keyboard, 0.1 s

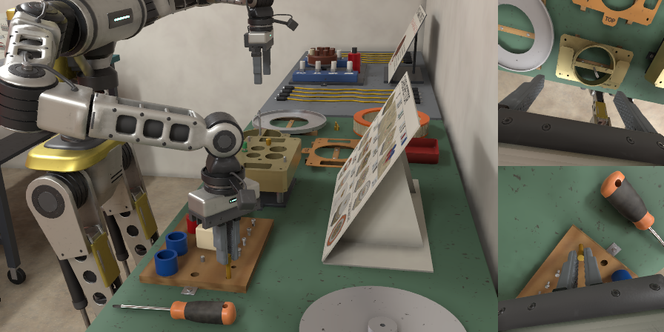R -53 469 818, 0 100 0, -77 0 -63, 11. L 26 316 1524, 0 100 0, -22 0 -98, 110. Base. Camera 529, -1 36 93, 100 4 0

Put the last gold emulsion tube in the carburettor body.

R> d2 r8 w9 x2
